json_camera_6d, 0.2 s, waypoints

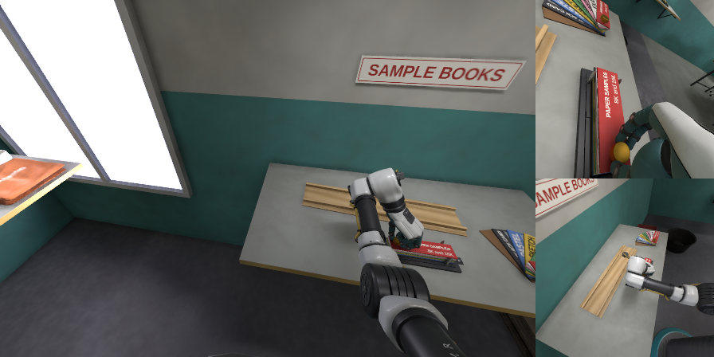R 424 198 687, 1 76 65, 74 43 -52, 20, tips 15 29 124, 24 65 125, 6 65 125, -10 43 56, -22 42 51. Base. Camera 662, 0 -76 -64
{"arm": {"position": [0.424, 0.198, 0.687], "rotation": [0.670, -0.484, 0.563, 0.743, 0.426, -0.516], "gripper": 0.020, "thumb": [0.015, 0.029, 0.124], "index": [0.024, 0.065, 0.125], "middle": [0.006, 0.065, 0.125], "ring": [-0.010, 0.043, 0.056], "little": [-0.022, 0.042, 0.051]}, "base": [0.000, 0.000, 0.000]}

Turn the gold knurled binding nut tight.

{"arm": {"position": [0.424, 0.197, 0.686], "rotation": [0.671, -0.483, 0.563, 0.742, 0.429, -0.515], "gripper": 0.006, "thumb": [0.016, 0.042, 0.121], "index": [0.023, 0.059, 0.123], "middle": [0.006, 0.059, 0.123], "ring": [-0.010, 0.043, 0.056], "little": [-0.021, 0.041, 0.051]}, "base": [0.000, 0.000, 0.000]}
